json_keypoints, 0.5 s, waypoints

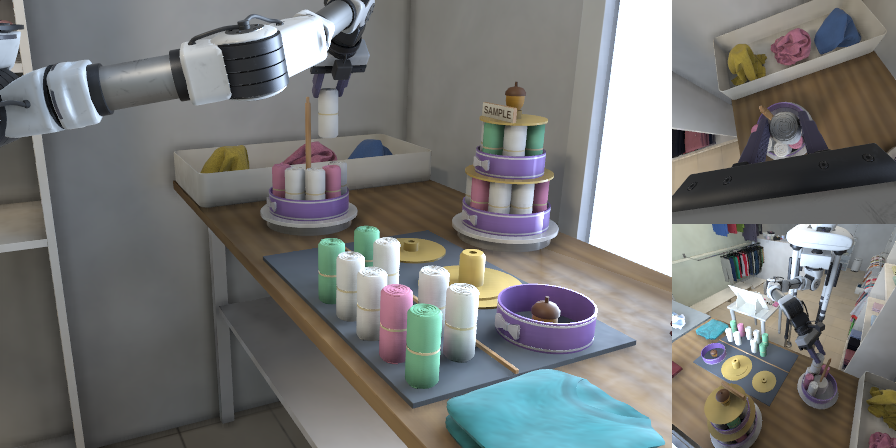R 910 87 295, 26 62 -74, 93 -38 0, 40. Base. Camera 33 -964 449, 62 72 -31, 76 -65 0
{"arm": {"points": [878.9, 12.7, 384.2, 881.7, 98.1, 294.8, 937.4, 75.4, 295.0]}, "base": [0.0, 0.0, 0.000]}

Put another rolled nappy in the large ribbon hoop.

{"arm": {"points": [939.1, 61.1, 350.8, 933.3, 144.7, 261.3, 982.5, 133.4, 261.7]}}
